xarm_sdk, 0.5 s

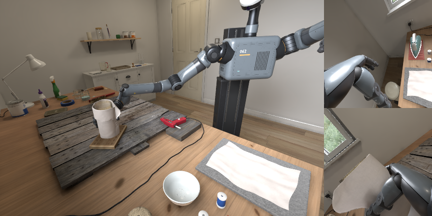R 382 -830 902, 93 26 -27, 26 -96 -1, 90, tips 14 -11 122, 28 96 124, 6 96 125, -17 96 121. L 606 -27 1204, 0 0 -100, -100 0 0, 96, tips 17 13 122, 29 -106 123, 6 -107 125, -18 -107 121. Camera 1055 -509 1256, -91 -4 -41, -2 100 -6
right.set_servo_cartesian([382.0, -830.4, 901.6, -178.2, -74.2, 13.6])
right.set_gripper_position(798)
right.move_thumb(13.7, -10.6, 122.0)
right.move_index(28.1, 95.8, 124.2)
right.move_middle(5.6, 96.3, 124.8)
right.move_ring(-17.0, 96.5, 121.3)
left.set_servo_cartesian([606.4, -27.4, 1204.4, 179.9, 0.1, -90.0])
left.set_gripper_position(850)
left.move_thumb(16.8, 12.6, 122.0)
left.move_index(29.1, -106.0, 123.5)
left.move_middle(5.6, -106.9, 124.6)
left.move_ring(-18.0, -107.0, 121.0)

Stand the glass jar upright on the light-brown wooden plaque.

right.set_servo_cartesian([380.9, -830.4, 899.3, -178.6, -74.2, 13.9])
right.set_gripper_position(666)
right.move_thumb(17.5, 23.7, 125.8)
right.move_index(26.4, 73.6, 124.8)
right.move_middle(5.6, 83.3, 124.5)
right.move_ring(-17.0, 91.7, 121.6)
left.set_servo_cartesian([606.0, -26.4, 1204.7, 180.0, 0.0, -90.0])
